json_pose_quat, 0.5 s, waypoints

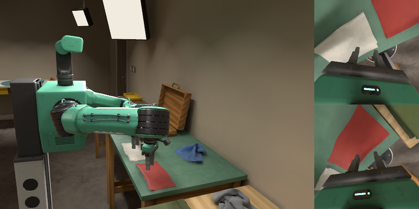R 439 -198 83, 0 0 -100, -59 -81 0, 44. L 420 57 84, 0 0 -100, -59 -81 1, 44. Base. Camera 150 -1209 648, 29 93 -24, 96 -29 3
{"right": {"position": [0.439, -0.198, 0.083], "rotation": [0.000, 0.950, -0.312, 0.002], "gripper": 0.044}, "left": {"position": [0.420, 0.057, 0.084], "rotation": [0.003, 0.951, -0.308, -0.001], "gripper": 0.044}, "base": [0.000, 0.000, 0.000]}

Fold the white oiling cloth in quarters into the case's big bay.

{"right": {"position": [0.467, -0.156, 0.078], "rotation": [0.001, 1.000, -0.011, 0.000]}, "left": {"position": [0.443, 0.142, 0.078], "rotation": [0.002, 1.000, -0.009, -0.004]}}
